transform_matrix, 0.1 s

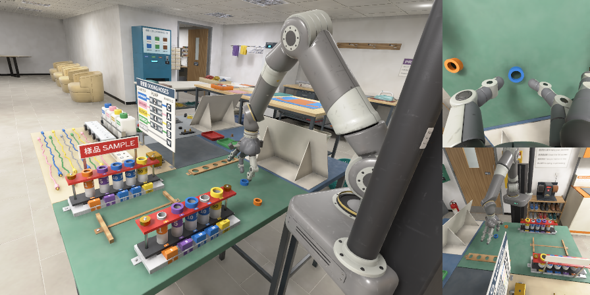R 553 83 860, 0 0 -100, 100 2 0, 50, tips 0 -38 176, 30 124 157, 0 35 178, -30 125 157. Base. Camera -275 549 1347, 86 -35 -37, -35 -94 8
matrix: -0.015 1.000 0.001 0.553 1.000 0.015 -0.003 0.083 -0.003 0.001 -1.000 0.860; gripper: 0.050; thumb: 0.000 -0.038 0.176; index: 0.030 0.124 0.157; middle: 0.000 0.035 0.178; ring: -0.030 0.125 0.157
base: 0.000 0.000 0.000

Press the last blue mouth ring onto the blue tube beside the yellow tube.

matrix: -0.016 1.000 0.000 0.554 1.000 0.016 -0.003 0.083 -0.003 0.000 -1.000 0.840; gripper: 0.034; thumb: 0.000 -0.027 0.176; index: 0.030 0.125 0.157; middle: 0.000 0.025 0.178
